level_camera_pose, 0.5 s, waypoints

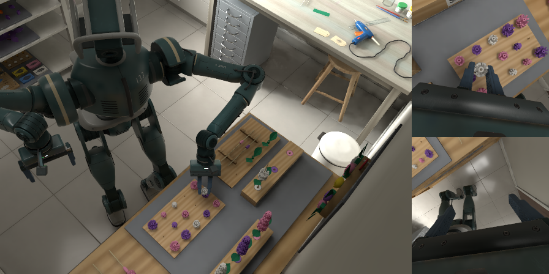R -374 985 553, 0 100 0, -86 0 -52, 110. L 96 1254 638, 2 85 -53, -100 -1 -6, 24. Base. Camera 1369, 7 82 58, 100 -8 0
R406746388500600500414500448110 L524814410502585447400499494024 B500500500

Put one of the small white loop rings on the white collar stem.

R407746388 L554781427503585448400500495020
